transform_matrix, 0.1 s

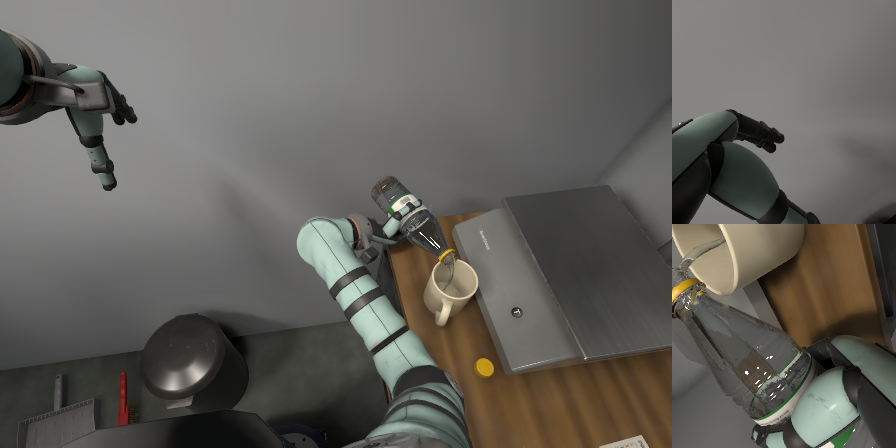R 463 -425 125, 34 -87 34, 5 -35 -94, 36, tips 11 14 104, 18 62 105, 4 62 105. L 405 -23 404, 0 0 -100, -100 0 0, 81, tips 13 10 103, 18 -89 104, 3 -90 105. Camera 82 -214 681, 56 -8 -83, -14 -99 0
right matrix: -0.937 0.053 0.344 0.463 -0.340 -0.346 -0.874 -0.425 0.072 -0.937 0.342 0.125; gripper: 0.036; thumb: 0.011 0.014 0.104; index: 0.018 0.062 0.105; middle: 0.004 0.062 0.105
left matrix: 0.000 -1.000 -0.002 0.405 -1.000 0.000 0.002 -0.023 -0.002 0.002 -1.000 0.404; gripper: 0.081; thumb: 0.013 0.010 0.103; index: 0.018 -0.089 0.104; middle: 0.003 -0.090 0.105

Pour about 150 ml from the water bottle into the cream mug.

right matrix: -0.938 0.061 0.341 0.463 -0.340 -0.345 -0.875 -0.425 0.064 -0.937 0.344 0.127; gripper: 0.021; thumb: 0.015 0.039 0.098; index: 0.017 0.043 0.100; middle: 0.004 0.050 0.102
left matrix: 0.000 -1.000 -0.001 0.405 -1.000 0.000 0.001 -0.022 -0.001 0.001 -1.000 0.404
